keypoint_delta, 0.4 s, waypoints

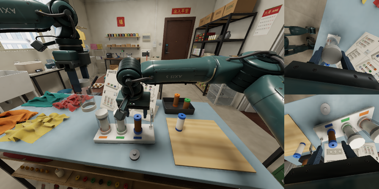R -25 260 316, 4 94 34, -99 0 11, 63. L -226 135 336, 0 100 -1, -2 1 100, 55. Base. Head -5 28. Camera 432, 0 46 89, 100 0 0

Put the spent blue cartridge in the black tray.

R502509516499500502499499502 L499499501501501488500501508 B501500500
